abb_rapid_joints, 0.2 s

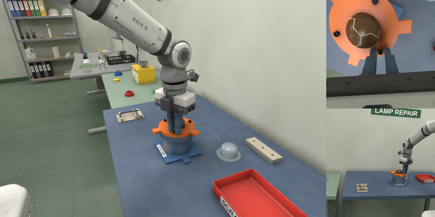R joints -16 29 95 0 55 167, 592 155 110, 0 1 -100, 48 -88 -1, 15. Torso joints 434. Camera 385 -311 419, 31 85 -42, 93 -36 -4
MoveAbsJ [-16.1,29.4,95.3,0.5,55.4,167.1], vmax, fine, tool0;
g_MoveTo 14.6;
Set_torso [433.6];

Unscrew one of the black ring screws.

MoveAbsJ [-16.1,29.5,95.3,0.5,55.4,167.1], vmax, fine, tool0;
g_MoveTo 1.2;
